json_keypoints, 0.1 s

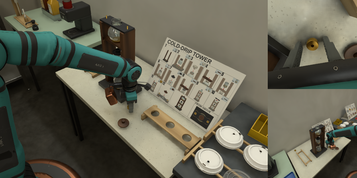R 595 -211 17, 0 0 -100, -75 -67 0, 47. Base. Camera -48 -600 804, 65 37 -67, 50 -87 0
{"arm": {"points": [595.2, -210.9, 136.6, 620.0, -188.5, 16.6, 570.0, -233.1, 16.6]}, "base": [0.0, 0.0, 0.000]}

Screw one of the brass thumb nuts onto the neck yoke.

{"arm": {"points": [595.5, -210.7, 136.6, 620.2, -188.3, 16.6, 570.1, -232.7, 16.7]}, "base": [-0.2, 0.1, 0.000]}
